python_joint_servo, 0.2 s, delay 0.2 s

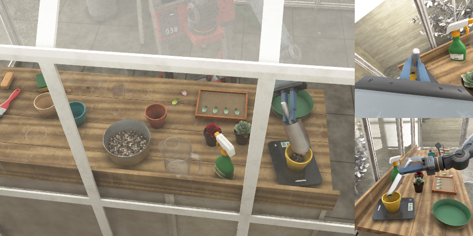R joints -10 27 98 -111 39 -16, 881 -27 221, 85 -46 -26, -52 -64 -57, 17. Torso joints 567. Camera 1729 -769 1522, -60 22 -77, 38 92 -4
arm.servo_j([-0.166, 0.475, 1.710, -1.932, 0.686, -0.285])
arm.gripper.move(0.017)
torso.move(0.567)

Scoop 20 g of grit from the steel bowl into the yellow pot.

arm.servo_j([-0.124, 0.483, 1.529, -1.359, 0.597, -0.687])
arm.gripper.move(0.000)
